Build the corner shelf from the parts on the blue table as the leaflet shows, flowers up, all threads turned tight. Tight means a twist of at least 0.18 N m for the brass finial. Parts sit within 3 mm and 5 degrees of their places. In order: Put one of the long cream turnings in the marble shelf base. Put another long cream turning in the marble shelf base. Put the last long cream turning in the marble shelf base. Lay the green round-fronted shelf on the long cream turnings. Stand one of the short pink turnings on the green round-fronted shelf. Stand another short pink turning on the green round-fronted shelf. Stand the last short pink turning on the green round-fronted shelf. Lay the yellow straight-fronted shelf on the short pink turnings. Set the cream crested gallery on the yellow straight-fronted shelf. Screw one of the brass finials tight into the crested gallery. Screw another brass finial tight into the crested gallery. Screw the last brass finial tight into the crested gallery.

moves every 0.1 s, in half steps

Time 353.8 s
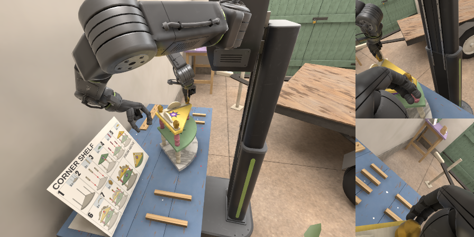C534 R508612465500600500521500598023t513521605i520556606m505557606r492534555l482532550e479521490 L466590374535591475441501419040t513487604i520435606m506434605r492466556l482467550e479511325

Rt500508498i499497499m500497498r500500498l500501499
Rt501513497i499496499m500495498l500500498
Ri499495499m500495498r500500497
R503498503500508500500m500494498l501500498
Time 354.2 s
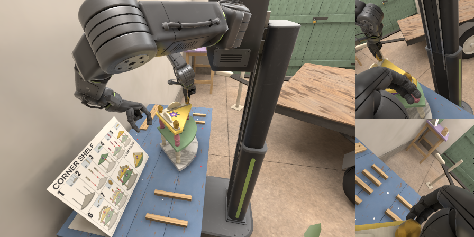C534 R508612465500600500521500598021t513523604i520556605m505557605r492534553l482533548e479522490 L466590374535591475441501419040t513487604i520435606m506434605r492466556l482467550e479511324

R501500504500546500500t500511497i499494498r500500498l501500498e501486515
R501500504501590502500r500500498e505484547
R503498501501622502500r500500498l500500498
R503498501498636501500
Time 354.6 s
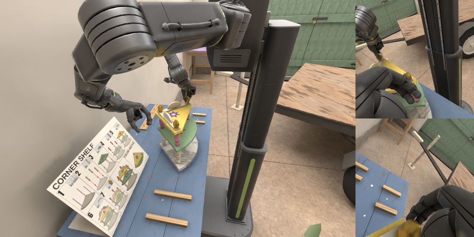C534 R508612465500600501558500581021t512522604i520555605m505556605r492533551l483533546e479520496 L466590374535591476441501419040t513487604i520435606m506434605r492466556l482467550e479511324

R503500501498640501500t502511497r500500498l500500498
R503500501498642501500
R503498501500642500500e573536639
R503498501500642500500t502511497r499501499l500501499e591540641
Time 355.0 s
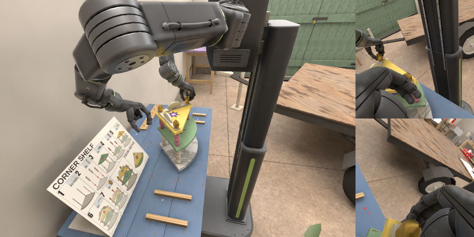C534 R508612465500600500599500512021t512522604i520556605m505556605r492533549l483533544e487524518 L466590374535591475441501419040t513487604i520435606m506434605r492466556l482467550e479511324

R503500501500640500500
R503500501498640501500
R503498501498640501500e614518607
R503498501498634501500r500501499l500501499
